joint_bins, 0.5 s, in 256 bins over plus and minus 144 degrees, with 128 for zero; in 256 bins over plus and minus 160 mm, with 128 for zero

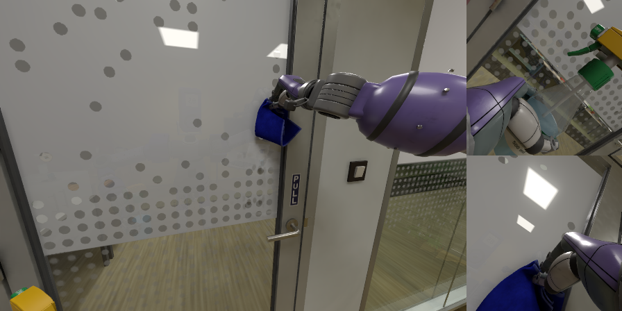R joints 152 57 -101 97 29 -38 74, 649 -256 704, 90 4 -43, 42 2 90, 0, tips 23 38 124, 22 55 127, 5 45 124, -12 47 122. L joints 5 81 -30 115 66 31 77, 414 234 203, 34 -93 -14, -94 -34 0, 61, tips 15 -11 124, 20 -88 127, 4 -86 125, -13 -88 121. Torso joints 455. Base. Head -12 12. Camera 165 -20 645, 96 -20 -21, -21 -98 0

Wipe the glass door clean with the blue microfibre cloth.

120 127 130 137 116 119 138 0 128 128 128 128 128 128 128 128 128 128 128 128 128 128 128 128 128 128 128 121 128 128 128 128 128 128 128 128 128 128 128 128 129 128 128 128 128 128
